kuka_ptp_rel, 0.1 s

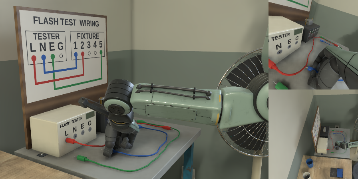R joints -59 0 94 -40 -86 106, 424 312 878, 19 23 -95, 76 -65 0, 0, tips 23 42 128, 25 68 130, 8 52 82, -13 48 73. Torso joints 797. Base. Camera -323 498 1234, 93 -32 -20, -33 -94 0

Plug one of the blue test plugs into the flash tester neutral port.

SET_middle({middle_x 0.0, middle_y -0.2, middle_z -1.3})
SET_ring({ring_x 0.0, ring_y 0.0, ring_z -0.9})
